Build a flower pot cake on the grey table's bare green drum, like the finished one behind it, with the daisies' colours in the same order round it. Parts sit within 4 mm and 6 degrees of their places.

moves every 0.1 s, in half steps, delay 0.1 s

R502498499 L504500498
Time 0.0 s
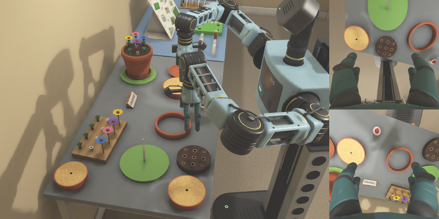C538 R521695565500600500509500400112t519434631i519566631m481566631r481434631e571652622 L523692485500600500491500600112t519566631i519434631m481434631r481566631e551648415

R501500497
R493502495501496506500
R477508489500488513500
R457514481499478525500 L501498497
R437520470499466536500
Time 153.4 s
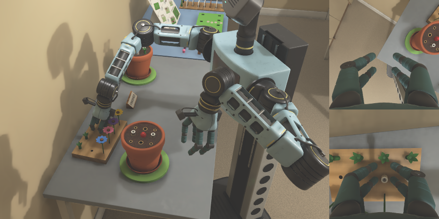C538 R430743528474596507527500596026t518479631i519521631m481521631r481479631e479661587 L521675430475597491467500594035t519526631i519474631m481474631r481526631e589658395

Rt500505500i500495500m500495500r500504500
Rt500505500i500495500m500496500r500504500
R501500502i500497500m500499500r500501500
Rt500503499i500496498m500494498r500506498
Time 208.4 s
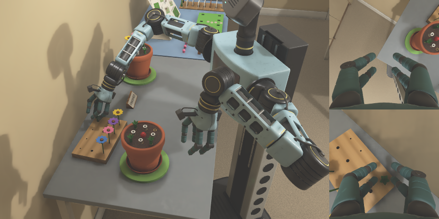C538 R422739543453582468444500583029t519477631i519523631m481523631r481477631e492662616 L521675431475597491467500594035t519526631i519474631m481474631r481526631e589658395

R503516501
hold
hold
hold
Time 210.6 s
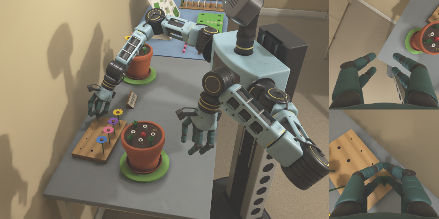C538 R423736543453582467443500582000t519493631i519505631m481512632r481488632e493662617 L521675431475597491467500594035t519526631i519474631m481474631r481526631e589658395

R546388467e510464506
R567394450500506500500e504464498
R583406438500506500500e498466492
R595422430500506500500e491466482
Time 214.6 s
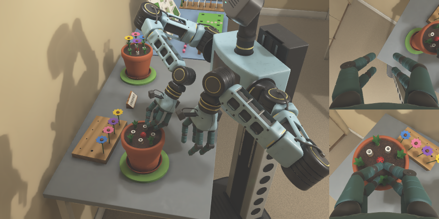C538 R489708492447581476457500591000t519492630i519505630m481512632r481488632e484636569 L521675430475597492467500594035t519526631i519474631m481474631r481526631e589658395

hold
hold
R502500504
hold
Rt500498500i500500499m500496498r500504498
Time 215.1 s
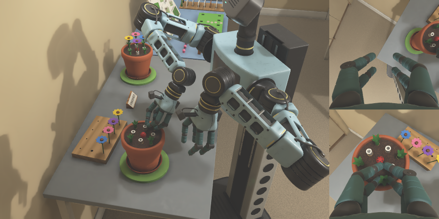C538 R489709493447581476457500590000t519492630i519505630m481512632r481488632e484637569 L521675430475597492467500594035t519526631i519474631m481474631r481526631e589658395

Rt500486502i500514502m500508500r500492500
R501498502t500474501i500527501m500520499r500480499
Rt500474500i500529500m500523499r500477499
Rt500483499i500521499
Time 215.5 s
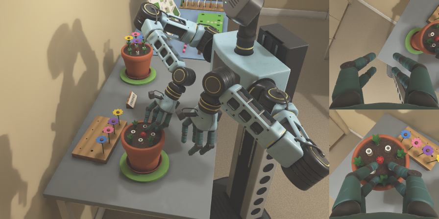C538 R489709493447582476457500591030t519475632i519521632m481522632r481478632e484637569 L521675430475597492467500594035t519526631i519474631m481474631r481526631e589658395

Rt500493499
Ri500504500m500504500
hold
Rt500501500
Ri500499500
R502498504
R502496504
R501484502
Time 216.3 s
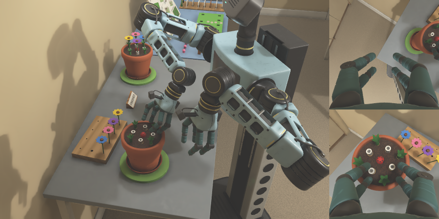C538 R489709492447582476457500590056t519464631i519536631m481536631r481464631e484637569 L521675430475597492467500594035t519526631i519474631m481474631r481526631e589658395

R501468502
R498446505
R495424509
R476420529499496498500
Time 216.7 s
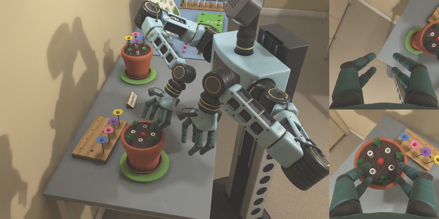C538 R488705493447582476458500591055t519464631i519536631m481536631r481464631e485635571 L521675430475597492467500594035t519526631i519474631m481474631r481526631e589658395

R453432554499494498500
R431464578500492500500
R417502591500492500500e510534631
R415534596500490500500e515550628
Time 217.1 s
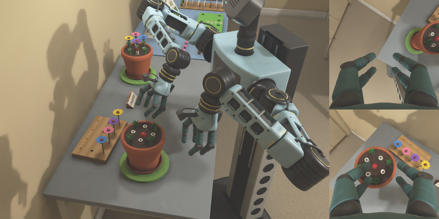C538 R482693499449582474455500589055t519464631i519536631m481536631r481464631e486634585 L521675430475597492467500594035t519526631i519474631m481474631r481526631e589658395

R415550594500490500500
R417558595500490500500
R417560595500490500500
R417562595501490502500
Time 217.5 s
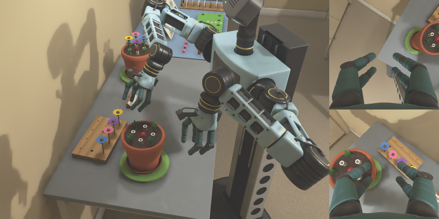C538 R468700515451582471450501586055t519464631i519536631m481536631r481464631e490643606 L521675430475597492467500594035t519526631i519474631m481474631r481526631e589658395

R416562594501492502500
R425560587503494501500
R433556577503494501500
R454542556
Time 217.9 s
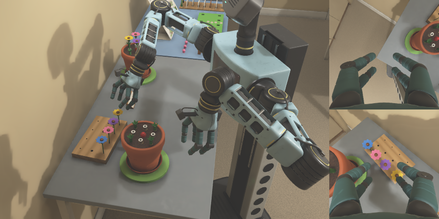C538 R454710530452582468445501583055t519464631i519536631m481536631r481464631e497654621 L521675431475597492467500594035t519526631i519474631m481474631r481526631e589658395

R474524533500498500500
hold
hold
hold
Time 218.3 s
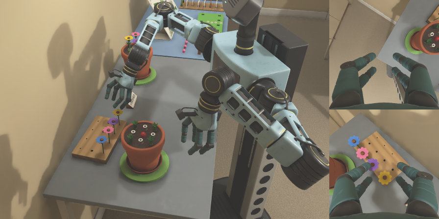C538 R448716537453582467443500582055t519464631i519536631m481536631r481464631e501657625 L521675431475597491467500594035t519526631i519474631m481474631r481526631e589658395

hold
hold
hold
R504498498
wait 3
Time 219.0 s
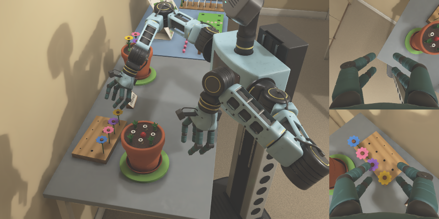C538 R448716537453582468443500583055t519464631i519536631m481536631r481464631e501657625 L521675431475597491467500594035t519526631i519474631m481474631r481526631e589658395

R502504499
R500522500e495498494
R496542502501500502500e490500489
R496552502
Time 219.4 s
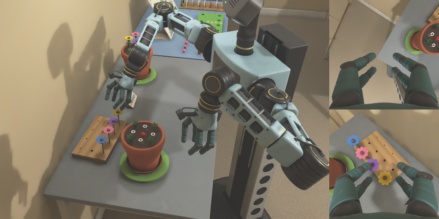C538 R448718537453582468443500582055t519464631i519536631m481536631r481464631e500657625 L521675431475597491467500594035t519526631i519474631m481474631r481526631e589658395

R499550503
R503540501
R503528501
R503516501
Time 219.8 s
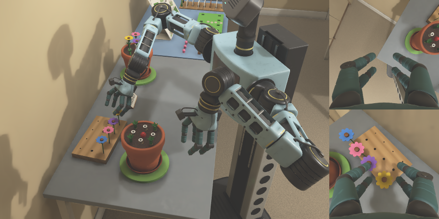C538 R447726537453582468443500582055t519464631i519536631m481536631r481464631e499658624 L521675431475597491467500594035t519526631i519474631m481474631r481526631e588659395

hold
hold
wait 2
R503500501498500501500t500512500i500489500m500488500r500512500
R503502501t500501500i500498500m500498500r500502500
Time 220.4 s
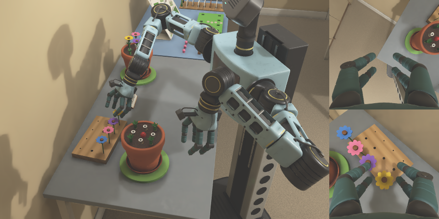C538 R447727537453582468443500582055t519464631i519536631m481536631r481464631e498659623 L521675431475597491467500594035t519526631i519474631m481474631r481526631e588659395

Rt500503500i500496500m500496500r500504500
Rt500505500i500494500m500494500r500505500
Rt500505500i500495500m500495500r500505500
Rt500505500i500494500m500494500r500505500
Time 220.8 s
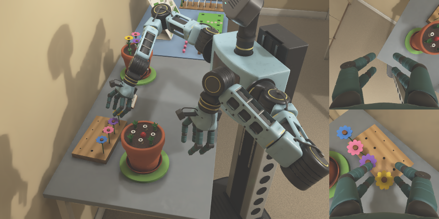C538 R447727537452582467443500582044t519470631i519530631m481530631r481470631e498659623 L521675431475597491467500594035t519526631i519474631m481474631r481526631e588659395

Rt500500499i500499499m500497499r500502499
hold
Rt500499500
R500498500r500502500
R500490500
R500478500
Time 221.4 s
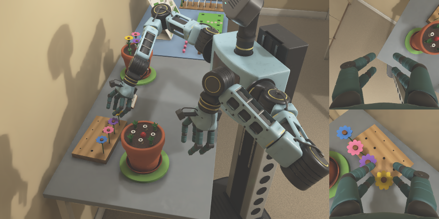C538 R447727537452582467443500582037t519473631i519526630m481528631r481470631e498659623 L521675431475597491467500594035t519526631i519474631m481474631r481526631e588659395

R503466501m500498500
R503454501
R503432501
R502410499
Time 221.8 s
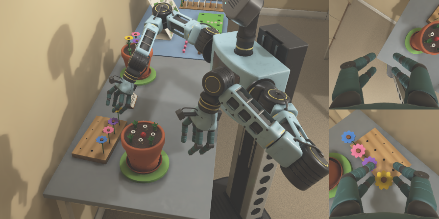C538 R447722537452582467444500583037t519473631i519526630m481528631r481470631e499658624 L521675431475597491467500594035t519526631i519474631m481474631r481526631e588659395

R501386497
R500370491e505458496
R498368468e486448476
R496374442e469436450
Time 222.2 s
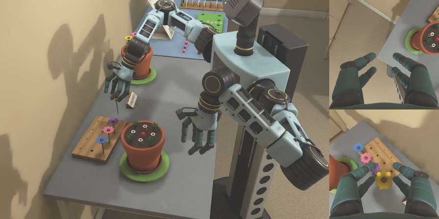C538 R447703536452581467444500583037t519473631i519526630m481528631r481470631e501655625 L521674431475597491467500594035t519526631i519474631m481474631r481526631e588658395

R494398410e453430421
R494420387
R500442371499498503500
R513456365
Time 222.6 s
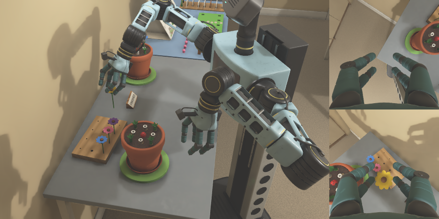C538 R445687521453582468444500583037t519473631i519526630m481528631r481470631e495644615 L521675431475597491466500594035t519526631i519474631m481474631r481526631e588658395

R540466372
R571470384e482452398
R595476397
R607484408499500503500
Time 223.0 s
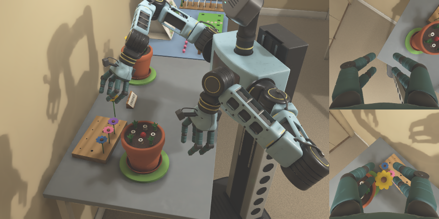C538 R450682502452582468443499582037t519473631i519526630m481528631r481470631e488635596 L521675430475597491467500594035t519526631i519474631m481474631r481526631e589658395

R599504424
R580520441498500501500
R550522465
R525514483
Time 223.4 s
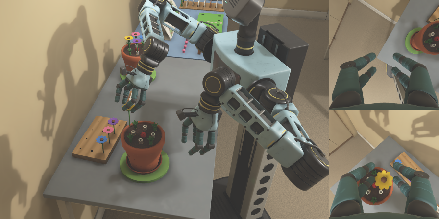C538 R467682487451581468443499582037t519473631i519526630m481528631r481470631e488629582 L522675430475597491467500594035t519526631i519474631m481474631r481526631e589658395

hold
hold
R502500504
hold
hold
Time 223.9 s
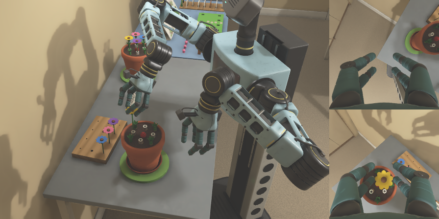C538 R469683486451581467443499582037t519473631i519526630m481528631r481470631e488629579 L521675430475597491467500594035t519526631i519474631m481474631r481526631e589658395

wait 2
R501504502
R499508503
R499516503
R501520502
